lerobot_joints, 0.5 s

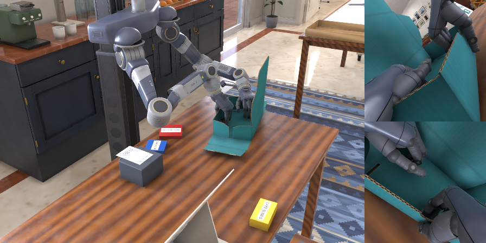R joints 37 60 -83 106 41 -94 62, 447 -99 785, -23 0 -97, 97 -2 -23, 0, tips 15 39 124, 21 53 125, 4 53 124, -12 52 121, -28 88 110. L joints 40 44 -75 78 95 -41 -57, 541 -2 765, 18 -48 -86, -39 76 -51, 0, tips 60 -93 84, 23 -58 116, 5 -65 122, -12 -57 117, -31 -56 103. Torso joints 460. Base. Camera 820 -1570 1596, -31 82 -48, 94 34 -3
{"right_j1.pos": 36.6, "right_j2.pos": 59.7, "right_j3.pos": -83.1, "right_j4.pos": 106.2, "right_j5.pos": 40.7, "right_j6.pos": -93.6, "right_j7.pos": 62.3, "right_grip.pos": 0, "right_thumb_x.pos": 15.2, "right_thumb_y.pos": 39.3, "right_thumb_z.pos": 123.5, "right_index_x.pos": 20.7, "right_index_y.pos": 52.6, "right_index_z.pos": 124.6, "right_middle_x.pos": 4.2, "right_middle_y.pos": 53.1, "right_middle_z.pos": 124.5, "right_ring_x.pos": -12.4, "right_ring_y.pos": 52.4, "right_ring_z.pos": 121.3, "right_little_x.pos": -27.7, "right_little_y.pos": 87.7, "right_little_z.pos": 109.7, "left_j1.pos": 40.0, "left_j2.pos": 43.5, "left_j3.pos": -75.2, "left_j4.pos": 77.8, "left_j5.pos": 95.1, "left_j6.pos": -41.1, "left_j7.pos": -57.0, "left_grip.pos": 0, "left_thumb_x.pos": 60.0, "left_thumb_y.pos": -93.4, "left_thumb_z.pos": 83.9, "left_index_x.pos": 22.6, "left_index_y.pos": -58.1, "left_index_z.pos": 115.9, "left_middle_x.pos": 5.3, "left_middle_y.pos": -65.0, "left_middle_z.pos": 122.2, "left_ring_x.pos": -11.8, "left_ring_y.pos": -57.2, "left_ring_z.pos": 116.6, "left_little_x.pos": -31.5, "left_little_y.pos": -55.7, "left_little_z.pos": 103.3, "t1.pos": 460.5, "forward.pos": 0.0, "left.pos": 0.0, "turn_left.pos": 0.0}

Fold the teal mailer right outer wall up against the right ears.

{"right_j1.pos": 36.5, "right_j2.pos": 60.0, "right_j3.pos": -82.8, "right_j4.pos": 107.5, "right_j5.pos": 39.7, "right_j6.pos": -94.4, "right_j7.pos": 63.4, "right_grip.pos": 17, "right_thumb_x.pos": 15.0, "right_thumb_y.pos": 28.5, "right_thumb_z.pos": 124.0, "right_index_x.pos": 20.8, "right_index_y.pos": 63.6, "right_index_z.pos": 125.0, "right_middle_x.pos": 4.1, "right_middle_y.pos": 64.0, "right_middle_z.pos": 124.8, "right_ring_x.pos": -12.4, "right_ring_y.pos": 63.6, "right_ring_z.pos": 122.4, "right_little_x.pos": -28.1, "right_little_y.pos": 95.1, "right_little_z.pos": 107.6, "left_j1.pos": 38.7, "left_j2.pos": 43.4, "left_j3.pos": -75.3, "left_j4.pos": 75.4, "left_j5.pos": 95.7, "left_j6.pos": -42.0, "left_j7.pos": -57.5, "left_grip.pos": 0, "left_thumb_x.pos": 59.9, "left_thumb_y.pos": -93.3, "left_thumb_z.pos": 84.0, "left_index_x.pos": 22.6, "left_index_y.pos": -57.5, "left_index_z.pos": 115.8, "left_middle_x.pos": 5.2, "left_middle_y.pos": -60.2, "left_middle_z.pos": 122.5, "left_ring_x.pos": -11.8, "left_ring_y.pos": -55.7, "left_ring_z.pos": 116.7, "left_little_x.pos": -31.5, "left_little_y.pos": -56.2, "left_little_z.pos": 103.2, "t1.pos": 459.4, "forward.pos": -0.1, "left.pos": 0.0, "turn_left.pos": 0.0}
